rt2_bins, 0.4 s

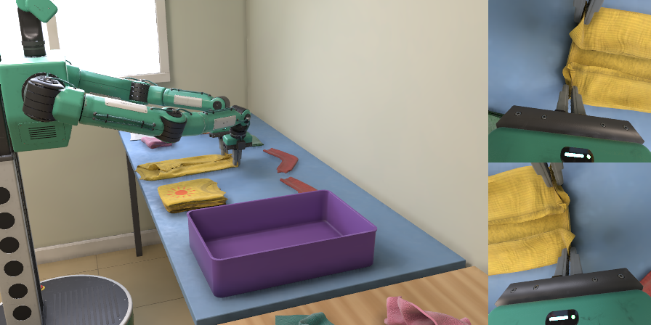R 764 -4 22, -2 17 -98, 100 7 0, 4. L 752 127 22, 1 -17 -98, -100 -8 1, 6. Base. Camera 166 -1900 740, 30 89 -34, 95 -32 -2

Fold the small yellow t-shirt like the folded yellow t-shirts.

0 121 127 157 126 125 126 240 122 128 157 133 124 128 239 128 128 128
